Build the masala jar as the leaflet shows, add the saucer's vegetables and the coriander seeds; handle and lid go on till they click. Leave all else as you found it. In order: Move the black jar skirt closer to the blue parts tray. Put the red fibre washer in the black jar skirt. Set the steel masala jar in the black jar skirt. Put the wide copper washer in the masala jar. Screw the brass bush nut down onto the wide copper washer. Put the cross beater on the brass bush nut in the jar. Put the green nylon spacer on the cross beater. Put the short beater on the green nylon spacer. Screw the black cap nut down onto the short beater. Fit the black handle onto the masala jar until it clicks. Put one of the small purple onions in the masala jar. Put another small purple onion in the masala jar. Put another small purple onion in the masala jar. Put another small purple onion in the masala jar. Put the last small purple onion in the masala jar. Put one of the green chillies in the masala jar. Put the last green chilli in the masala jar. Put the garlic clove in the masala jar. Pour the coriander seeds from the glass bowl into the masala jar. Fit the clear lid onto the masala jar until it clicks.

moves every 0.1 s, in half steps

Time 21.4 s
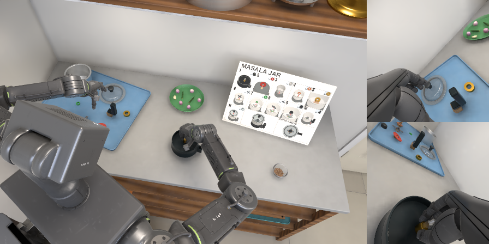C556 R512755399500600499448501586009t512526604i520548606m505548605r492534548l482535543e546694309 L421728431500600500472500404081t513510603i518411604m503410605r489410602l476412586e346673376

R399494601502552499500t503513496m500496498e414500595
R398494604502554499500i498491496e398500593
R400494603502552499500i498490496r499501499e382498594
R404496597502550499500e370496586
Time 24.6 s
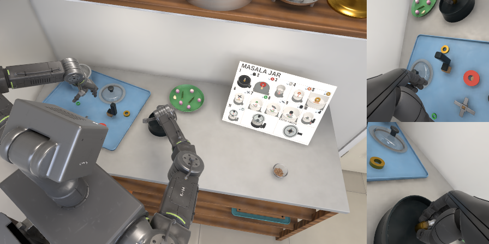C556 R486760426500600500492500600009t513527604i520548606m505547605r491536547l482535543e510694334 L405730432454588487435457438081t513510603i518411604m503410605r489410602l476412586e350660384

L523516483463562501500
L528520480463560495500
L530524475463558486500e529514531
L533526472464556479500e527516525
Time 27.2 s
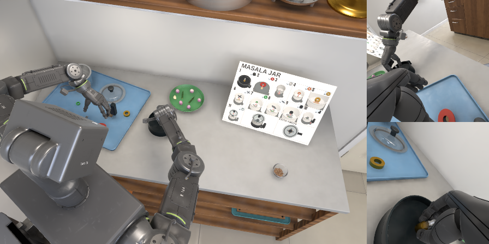C556 R486760426500600500492500600009t513527604i520548606m505547605r491536547l482535543e510695334 L415743421489596476404496528081t513510603i518411604m503410605r489410602l476412586e355675387

hold
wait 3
Lr500501500
Li501500500r500515501l500505502
Li502500500m501500500r500540492l502528506
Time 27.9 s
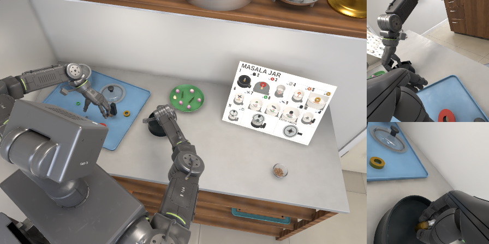C556 R486760426500600500492500600009t513527604i520548606m505547605r491536547l482535543e510695334 L415743421489596476404496528081t513510603i518411604m503410605r490413603l476413586e355675387

Lm502500500r502553468l506550491
Lr502540454l506549467
Lr502518465l502528461
Ll501506472
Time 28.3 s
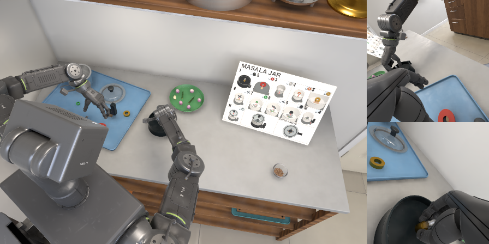C556 R486760426500600500492500600009t513527604i520548606m505547605r491536547l482535543e510695334 L415743421489596476404496527081t513510603i520411604m505410605r491466566l481467569e355675387

Ll500499490
R500498496t502510497i498491497m500498499 Lt500498501i500505501m500502500r500499496l501499496
Rt501504499i499497499m500499500 Lt500495501i500508501m500505500
Rt500499500i500501500m500501500
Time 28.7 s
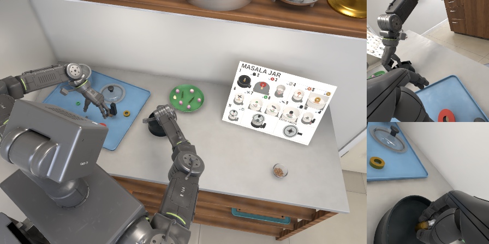C556 R486760426500600500492500600009t513526604i521548606m505547605r491536547l482535543e510695334 L415743421489596476404496528081t513510604i520414605m505411605r492466557l482467551e355675387

Rt500499500i500501500m500501500 Lt500495501i500504500m500505500r500500499
Rt500498500i500502500m500502500 Lt500495500m500505500
Rt500498500i500502500m500503500 Lt500494501i500502500m500502500
Rt500495500i500506500m500507500r500500501l500500501 Lt500480501i500510501m500509500r500500498l500500499
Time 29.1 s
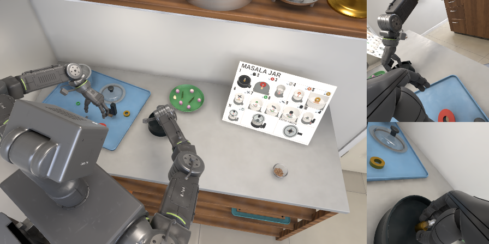C556 R486760426500600500492500600014t513524604i521551606m505550605r491536547l482535543e510695334 L415743421489596476404496528070t513502605i520420605m505418605r492466556l482467550e355675387

Rt500490500i499512499m500512500r500500503l501498502 Lt500497500i500502500m500502500r500500499l500501500
Rt500486500i499516499m500516500r500499503l501497503 Lt500503499i500498500r500501500
Rt500486500i499516499m500516500r500498505l500499503 Lr500500501l500500501
Rt500492500i500510500r500499504l500500503
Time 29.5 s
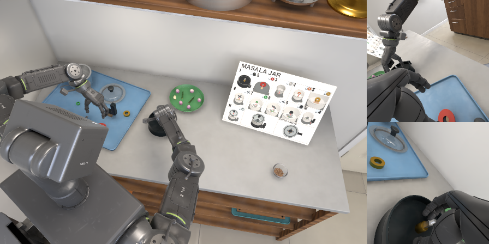C556 R486760426500600500492500600042t512511605i520566605m505566605r491535551l482533546e510695334 L415743421489596476404496528066t513499605i520421606m505421605r492467555l482468550e355675387

Rr500500503l500500502 Lm500499500
Rr500500502
Rr500500502l500500501
R500496496l500500501 L500502496
R500480496l501500501 L498526496
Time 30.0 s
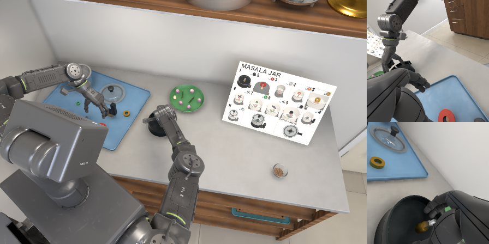C556 R486760426500600500492500600051t512508605i520571605m505571605r491534555l482533548e510695334 L415743421489596476404496528068t513501604i520420606m505420605r492466556l482467550e355675387

R500458496l501500501 L498558496
R504430494501502502500l501500501 L500574496
R508416488503506505500l500500501 L500574496
R516434477508522516500 L500552496
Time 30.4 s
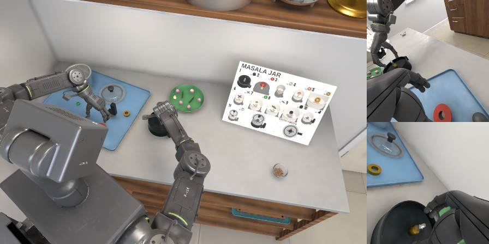C556 R486752425499600500494500600051t512508605i520571605m505571605r491534555l482533549e516692333 L415753421489596475404496527068t513501604i520420606m505420605r492466556l482467550e357684385

R525466464513538529500e573516458 L500528496
R534498454518552540500e572538441
R538518448522558547500e566552428
R539528445523560549500e550566418
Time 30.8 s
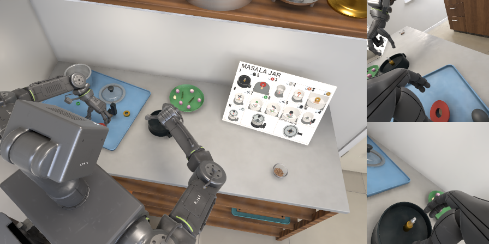C556 R490748420483598511518492598051t512508605i520571605m505571605r491534555l482533550e527697325 L415757421489596476404496528068t513501604i520420606m505420605r492466556l482467550e358687385

R538532443523562549500
R537534441523562549500
R539536440523562549500
R539536440523562549500
